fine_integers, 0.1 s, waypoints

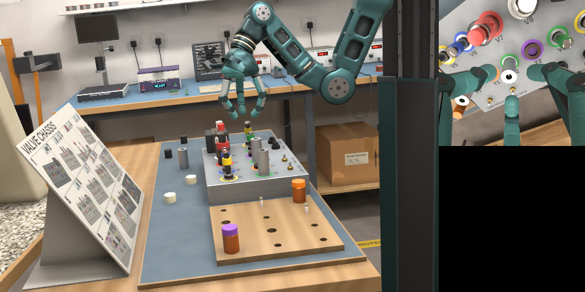R 364 -249 189, 1 0 -100, -98 18 -1, 40, tips 0 -29 153, 25 14 152, -24 14 152. Base. Camera 1274 640 452, -65 -71 -26, -71 69 -10
36389,-24852,18941,-20040,24157,-89,4015,0,-2867,15256,2450,1415,15225,-2439,1408,15243,0,0,0

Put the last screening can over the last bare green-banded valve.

37963,-34727,19941,-20266,24056,-100,4006,0,-2835,15254,2380,1385,15235,-2431,1446,15238,60,3,-3
